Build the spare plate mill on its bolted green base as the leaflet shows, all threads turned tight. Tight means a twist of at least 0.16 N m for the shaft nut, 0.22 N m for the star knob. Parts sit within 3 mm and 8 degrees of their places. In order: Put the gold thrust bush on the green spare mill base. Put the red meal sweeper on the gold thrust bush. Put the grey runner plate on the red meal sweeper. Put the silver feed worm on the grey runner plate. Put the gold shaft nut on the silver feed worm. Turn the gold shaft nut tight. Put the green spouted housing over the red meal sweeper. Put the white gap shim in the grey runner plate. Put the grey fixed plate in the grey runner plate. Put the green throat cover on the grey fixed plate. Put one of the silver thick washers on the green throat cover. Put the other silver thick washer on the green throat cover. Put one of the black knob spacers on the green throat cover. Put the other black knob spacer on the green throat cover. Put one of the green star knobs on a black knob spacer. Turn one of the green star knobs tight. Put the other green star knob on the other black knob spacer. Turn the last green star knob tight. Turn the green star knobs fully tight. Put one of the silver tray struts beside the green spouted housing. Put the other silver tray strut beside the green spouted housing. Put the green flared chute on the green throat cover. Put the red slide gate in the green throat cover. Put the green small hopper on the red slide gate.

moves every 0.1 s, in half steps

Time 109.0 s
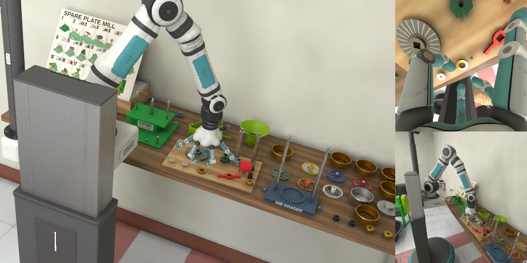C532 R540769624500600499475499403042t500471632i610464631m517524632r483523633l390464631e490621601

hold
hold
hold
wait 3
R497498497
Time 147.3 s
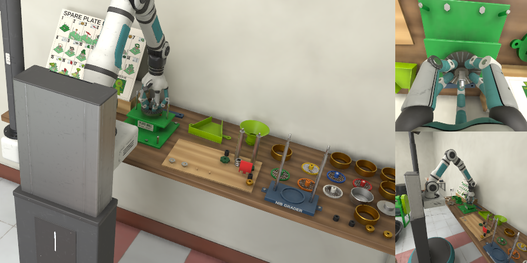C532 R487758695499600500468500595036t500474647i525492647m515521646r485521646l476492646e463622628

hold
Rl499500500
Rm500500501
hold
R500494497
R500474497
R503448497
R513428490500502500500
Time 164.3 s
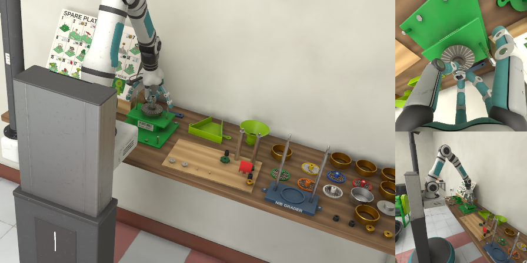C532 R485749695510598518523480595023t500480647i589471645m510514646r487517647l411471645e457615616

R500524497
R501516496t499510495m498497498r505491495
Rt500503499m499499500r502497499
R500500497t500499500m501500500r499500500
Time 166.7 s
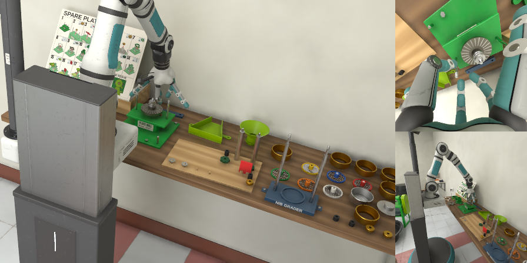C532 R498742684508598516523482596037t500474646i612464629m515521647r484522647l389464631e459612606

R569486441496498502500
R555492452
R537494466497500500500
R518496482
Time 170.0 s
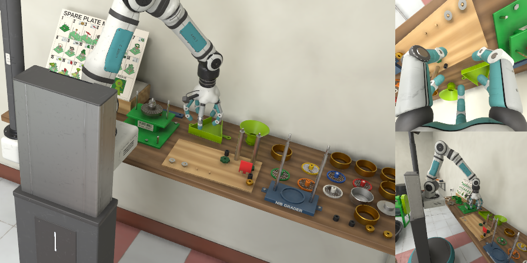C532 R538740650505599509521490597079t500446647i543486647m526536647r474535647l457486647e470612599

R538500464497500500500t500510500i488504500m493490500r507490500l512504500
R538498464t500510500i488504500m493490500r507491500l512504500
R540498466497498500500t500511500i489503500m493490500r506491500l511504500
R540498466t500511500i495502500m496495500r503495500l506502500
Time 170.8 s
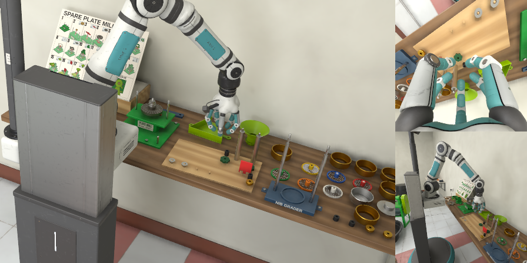C532 R554740635503600506520493598040t500468646i526491646m515521647r485521646l475491647e478615597

R537500466499498502500t500503500i500501500m500500499r500501500l500501500
R536504467497498500500t500502500i499501499m500499499r501499499l501501499
R535514469497500500500t500504499i495502498m497496498r503496498l505502498
R535522472497500500500t500508496i488503494m493490495r507490494l512503494
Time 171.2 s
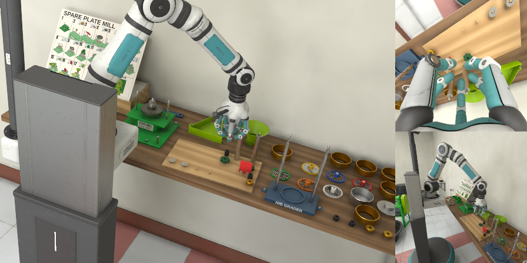C532 R562742629502600505519495598031t500472645i521494644m513517644r487518644l479494644e484617597

R533528471t500509496i488503494m493490494r507490494l512503494
R532528472497500500500t500498502i508497503m505507503r495507503l492497503
R530526471t500495504
R530526471
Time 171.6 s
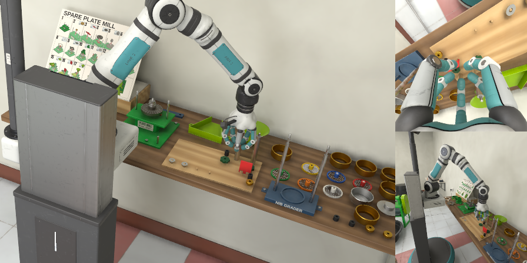C532 R569748623501600503519496598034t500473646i523492645m514520645r486520645l477492645e492621597

R530528471498498499500i505499502r497504502
R531528474497498500500
R531528474
R530528471
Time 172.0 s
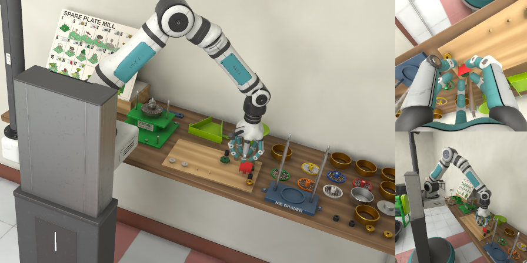C532 R576754617501600502518498598039t500472647i526492646m516522646r484522646l474491646e499626596

R530528471498500499500
R529526472497500500500
R528528477
R524528478
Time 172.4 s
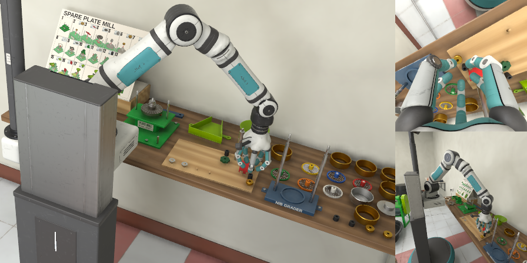C532 R583761611500600501518499598039t500472647i526492646m516522646r484522646l474491646e506632595

R513526485
R504520493
hold
R497500500
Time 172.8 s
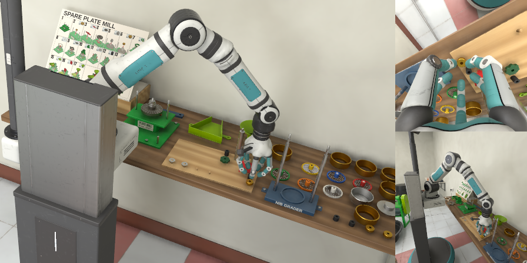C532 R584765610501600501518499598039t500472647i526492646m516522646r484522646l474491646e509635594

hold
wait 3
R494498500
hold
hold
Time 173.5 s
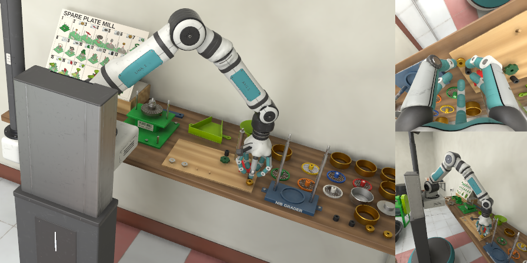C532 R584765610501600501518499598039t500472647i526492646m516522646r484522646l474491646e509634594

hold
R500516500500498500500
R502534501
R499548502499498502500
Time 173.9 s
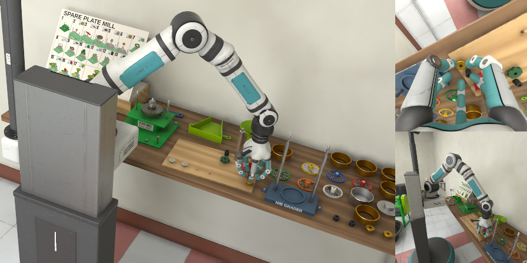C532 R584770610500600501517499599039t500472647i526492646m516522646r484522646l474491646e510636595

R499548502
R497538500
R498524499
R498512499
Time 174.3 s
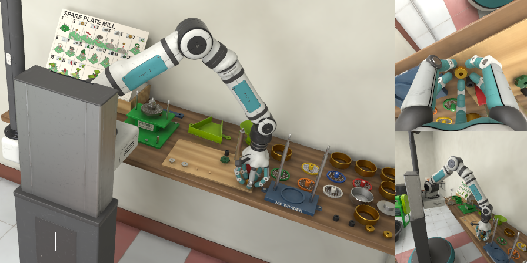C532 R584777610500600500517500599039t500472647i526492646m516522646r484522646l474491646e514641596

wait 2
Rt500502499i499500500m499499500r500499500l501501500
Rt500506499i496501500m497497500r502497500l504502500
Rt500505500
Rt500504500i496501500m498497500r503497500l504501500
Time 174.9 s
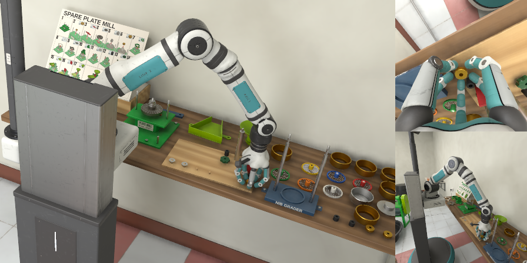C532 R584778610500600500517500599033t500477646i524492646m514520646r485520646l477493646e515642596

Rt500504500i496501500m498496500r503496500l504501500
Rt500504500i496501500m498496500l504501500
Rt500504500i496501500m497496500r503496500l504501500
Rt500504500i496502500m497496500r503496500l504501500
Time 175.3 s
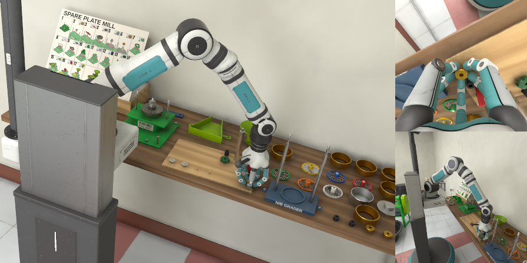C532 R584778610500600500517500599025t500481647i520493647m512517647r488517647l481494646e515642596

Rt500499500i495502500m500501500r499500500l504501500
Rt500502498i497501498m498497498r502497498l503501498
Rt500507496i491503495m494492495r506492495l508503495
Rt500511495i486504492m491487492r510487492l514505492
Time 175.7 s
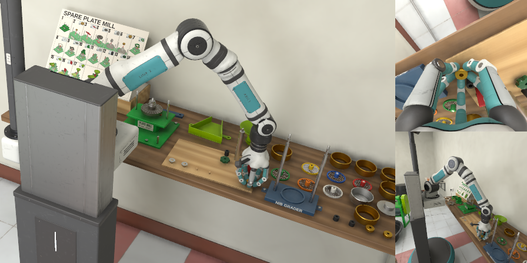C532 R584778610500600500517500599022t500482646i518494646m511516646r488516647l482494646e515642596

Rt500511495i485505492m491487492r510487492l514505492
Rt500510495i486505492r509487492
hold
Rr508487492
hold
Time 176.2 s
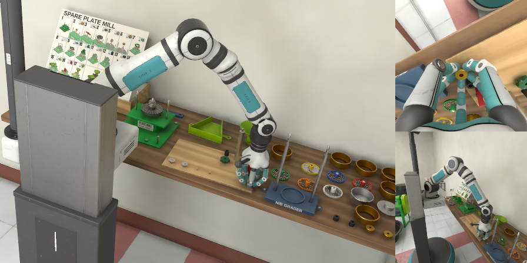C532 R584778610500600500517500599021t500482646i518494646m511516646r489516646l483494646e515642596

R496492499
R496472499
R495446503500498500500
R480430514500486500500
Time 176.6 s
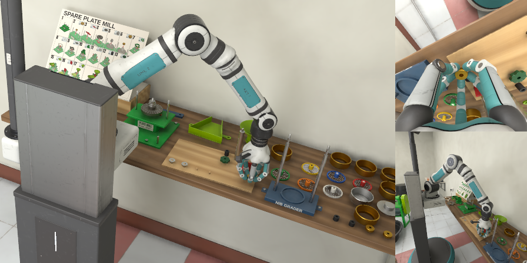C532 R583770611500600500515500599021t500482646i518494646m511516646r489516646l483494646e512638596

R461426530500470500500
R441436547500454500500
R428450559500444500500
R420464566500438500500
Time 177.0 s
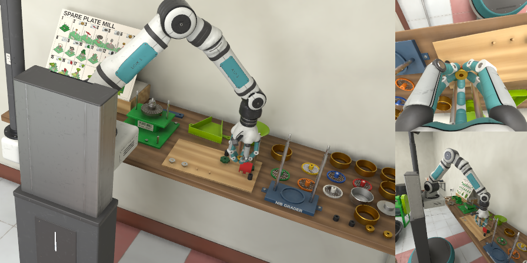C532 R571758622500600500480500598021t500482646i518494646m511516646r489516646l483494646e501628598

R419470567500436500500
R419472567500436500500
R417474569500436500500
R416474567500436500500
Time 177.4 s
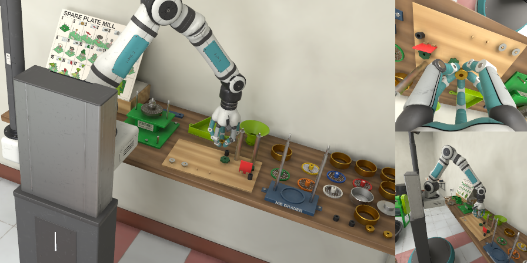C532 R554753637501600500437501578021t500482646i518494646m511516646r489516646l483494646e489621603

R417474566502436501500
R420474566502434501500
R419474567500434500500
R419474567499436502500
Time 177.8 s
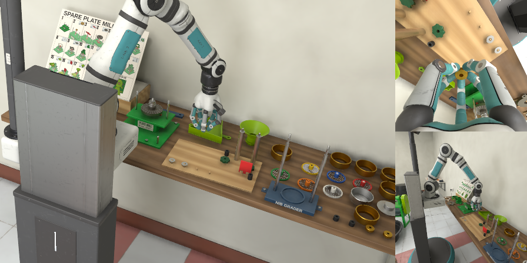C532 R536748652501600500408501539021t500482646i518494646m511516646r489516646l483494646e478617605

R419474567500436503500
R420474566502436501500
R420474566502436501500
R419474567500436500500i487505493m492486492r508486492l512506493
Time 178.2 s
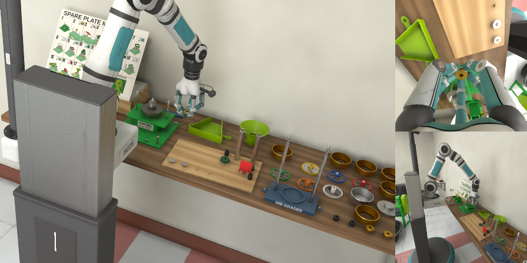C532 R519743666501600500400501492021t500482646i518494646m511516646r489516646l483494646e469614607

R419474567500436500500
R420474566502436501500
R420476566500436503500
R420484566500436503500
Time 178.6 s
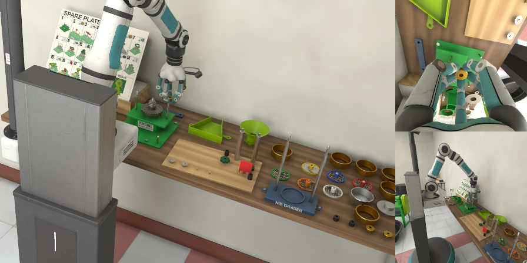C532 R502738681501600500415501447021t500482646i518494646m511515646r488516646l483494646e463613610

R420494566502436501500
R427506561502442501500
R437516552502450501500
R463526531502468501500
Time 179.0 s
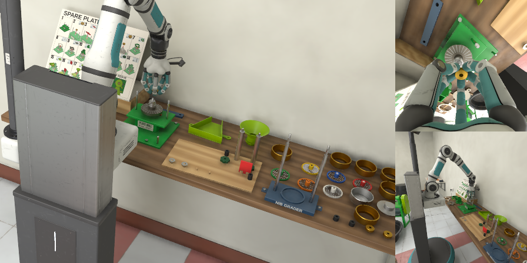C532 R487740694501600500443500418021t500482646i518494646m511515646r488516646l482494646e459616617

R484528513502484501500
R496518502
hold
hold
hold
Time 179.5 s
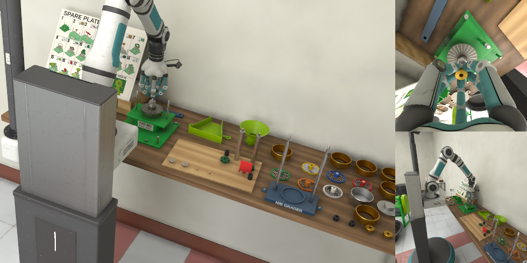C532 R486743695500600500446500416021t500482646i518494646m511515646r488516646l483494646e460617620

hold
R503498497
R504498495
R504498495
hold
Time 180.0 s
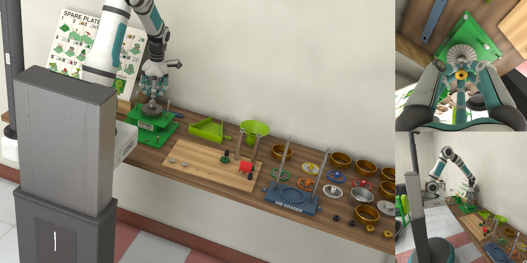C532 R487743695500600500446500416021t500482646i518494646m511515646r488516646l483494646e460617620

hold
R504506498498500499500
R506512500497500500500
R504512498
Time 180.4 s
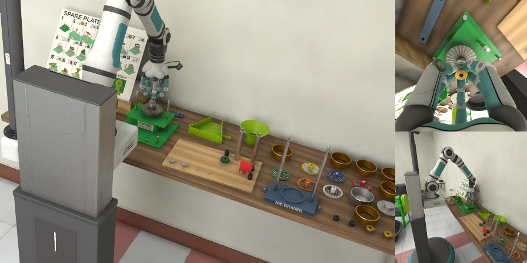C532 R487745695500600499446499416021t500482646i518494646m511515646r488516646l483494646e460618621

R500504497
R497502495
R497504495
R500504497
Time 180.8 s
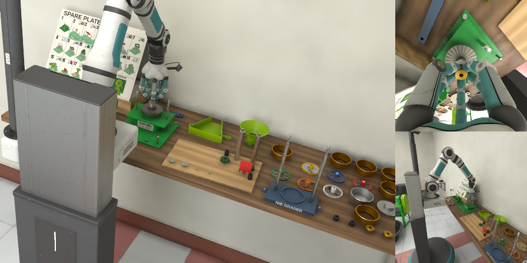C532 R487746695500600499446499416021t500482646i518494646m511515646r488516646l483494646e460618622

R503504500
Rt500510494i488504493m491486491r509486491l512505493
hold
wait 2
R501498498
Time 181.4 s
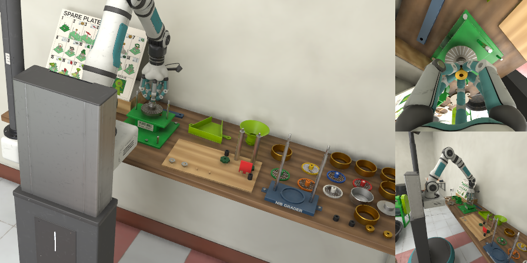C532 R487747695500600499446499416021t500482646i518494646m511515646r488516646l482494646e461618622

R501500498500508500500
R503502497500544500500
R503500497500582500500
R503500497498602499500
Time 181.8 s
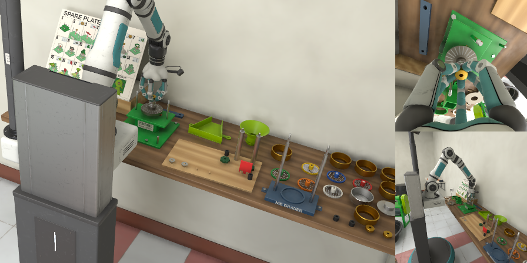C532 R487747695500600499417499444021t500482645i518494646m511515646r489516646l483494646e461619623

R503500497498610499500
R501500496501610498500
R501500496501610498500t500510495i488505494l511504494
R501500496500610500500
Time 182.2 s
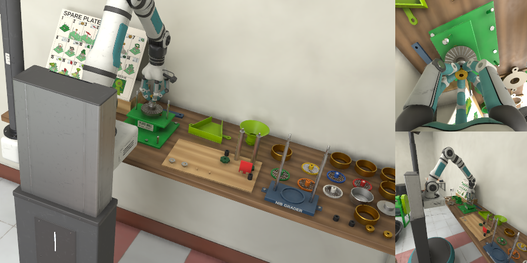C532 R487748695500600499402500521021t500482646i518494646m512515646r489516646l483494646e461618622

R501500496500610500500
R501500496500608500500
R501500496500606500500
R501500496500606500500
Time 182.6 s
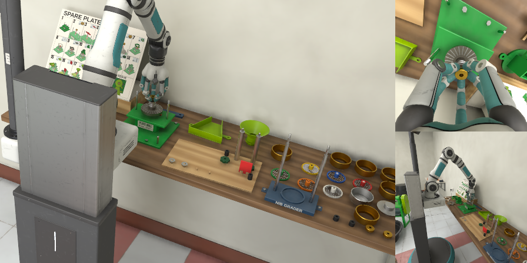C532 R487748695499600500446500584021t500482646i518494646m512515646r489516646l483494646e461618622

R501500496500606500500
R501500496500606500500
R500500497500606500500
R500500497500606500500
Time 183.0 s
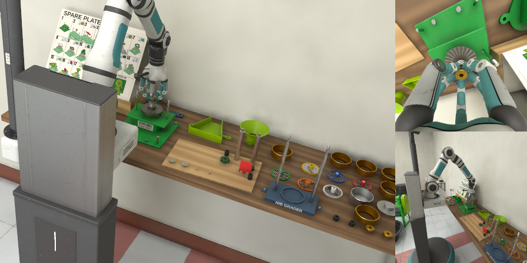C532 R487748695499600500520500598021t500482646i518494646m512515646r489516646l483494646e461618622

R500500497500606500500
R500500497500606500500
R500500497500604500500m490487491r507485491l511503495
R500500497500604500500
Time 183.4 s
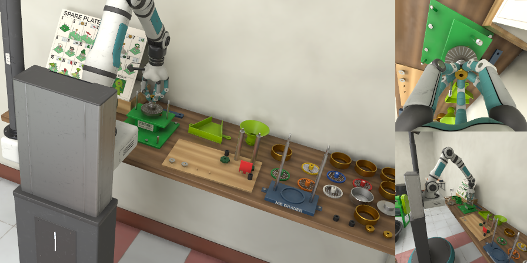C532 R487748695500600501583500556021t500482646i518494646m511515646r489515646l483494646e461618622

R500500497500606500500
R500500497500606500500
R500500497500606500500
R498500499500606500500
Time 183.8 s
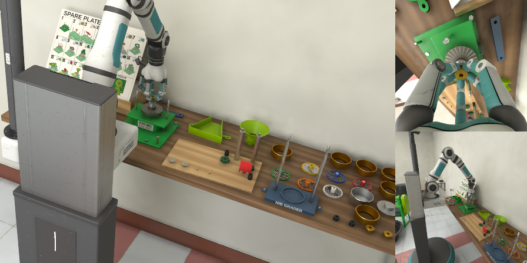C532 R487748695501600500598500482021t500482646i518494646m511515646r488515646l483493646e460618622

R500500500500606500500
R501500498500606500500
R501500498500606500500i488504494r509486491l511505494
R501502498500606500500
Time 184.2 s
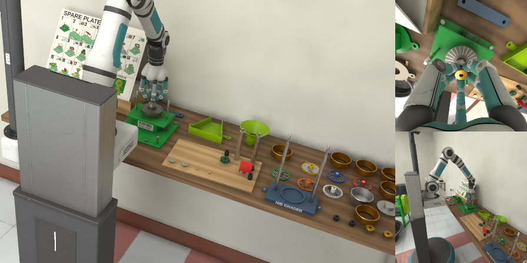C532 R487748695501600500557499418021t500482646i518494646m511515646r488515646l482493646e461618622

R501500498500606500500
R501500498500606500500
R501502498500590500500
R501500498501552498500
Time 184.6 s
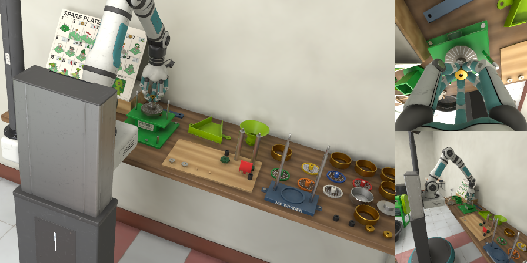C532 R487748695500600499493499400021t500482646i518494646m511515646r488515646l482494646e461619623

hold
hold
Rt500509496i490503495m493488493r508488493l510504495
R501498498500492500500t500504498i496501498m497495497r503495497l504502498
R501500498499456502500t500499500i501500500m500501500r499500500l499500500
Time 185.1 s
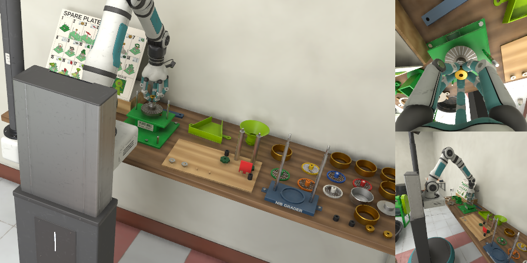C532 R487748695501600499491499400022t500482646i518494646m511515646r488515646l482493646e461618622

R501502498499416502500
R501500498500396500500t500499500m501500500r500501500l499500500
R501498498502394501500t500499500i501500500m501500500
R500498497500394503500t500498500i502499500m502501500r500502500l498500500
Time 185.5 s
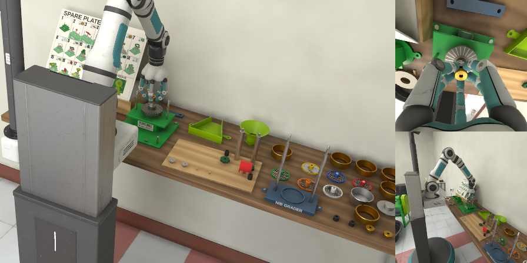C532 R487748695500600499556499417026t500480646i519494647m512517647r486517647l480493647e461619623

R503498497499394502500t500497499i503499499m502502499r499503499l497499499
R501498498500394500500i503499499r499502499
R500498497502394501500t500498500i503499500m501501500r499501500l498500500
R500498497500394503500m501501501r500501501
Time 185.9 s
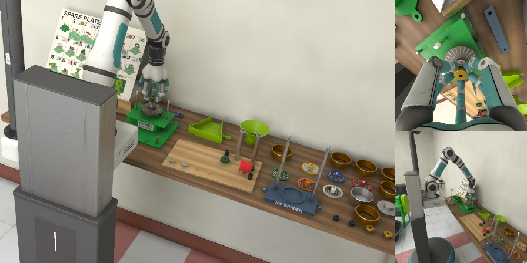C532 R487748695500600499598500480030t500477645i522493646m513519646r486519646l478492646e461619623

R503498497499394502500t500499501
R503498497499394502500
R500498497502394501500
R500498497502394501500t500499500
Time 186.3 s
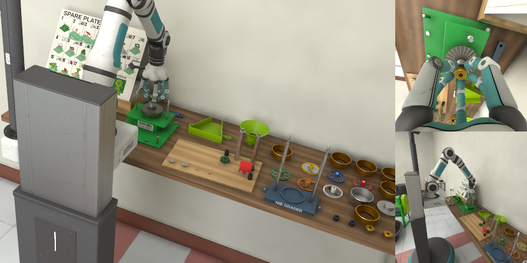C532 R487748695500600499584501555032t500476646i523492646m514520647r486520647l477492646e461619623

R500498497499394502500
R501498498499394502500
R501498498502394501500
R503498497502394501500
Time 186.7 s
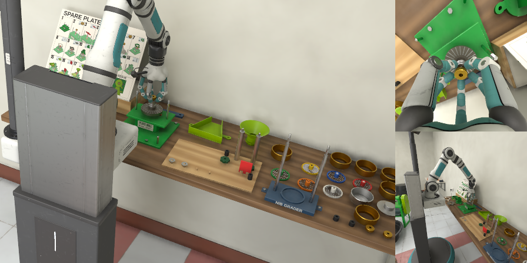C532 R487748695500600499521501598033t500475646i523492646m514520647r486520647l477492646e461619623

R501498496500394500500
R500498497500394500500
R500498497499394502500
R501498498499396502500
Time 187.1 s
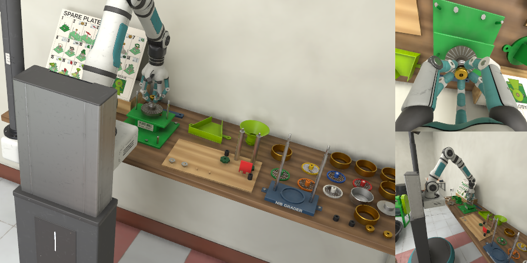C532 R487748695500600499446501584033t500475646i523492646m514520647r486520647l477492646e461619623

R501498498500396500500
R500498497502394501500
R500498497502394501500
R503498497502394501500
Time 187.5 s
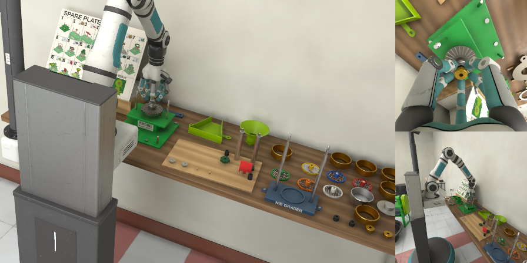C532 R487748695500600499403500523033t500475646i523492646m514520647r486520647l477492646e461618622

R503498497500394500500
R500498497500394500500
R500498497500394500500t500503500i498501501m498497500r502497500l503501500
R500498497502394501500t500504500i496501501m497496500r503495500l504502500
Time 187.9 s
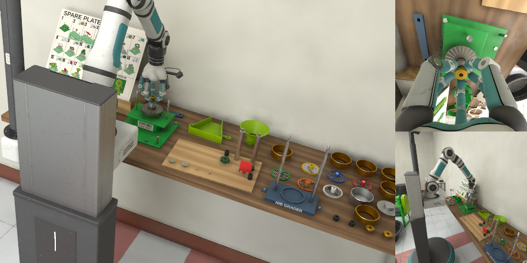C532 R487748695501600499415500448032t500476646i523492646m514519647r486519647l478493647e461618622

R501498498502404501500t500504500m497496500r503495500l505502500
R503498497500442500500t500504500i494502499m497495499r504495499l505502500
R503500497500480500500t500504500i494502499m497495499r501499499l505501500
R500498497t500502500i499501499m500499499l500500499
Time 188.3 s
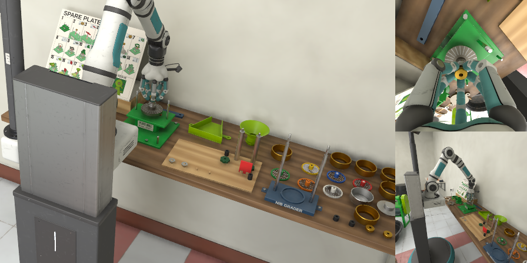C532 R487748695500600500446500416024t500480647i519494647m511516647r488516648l481494648e461618622

R500498497500510500500t500504497i493502496m495493496r506492495l508503495
R500500497500548500500t500508495i486504492m492488492r510487492l514505492
R501500498500586500500t500509495
R503498497500602500500m491489493r509488493l514505493
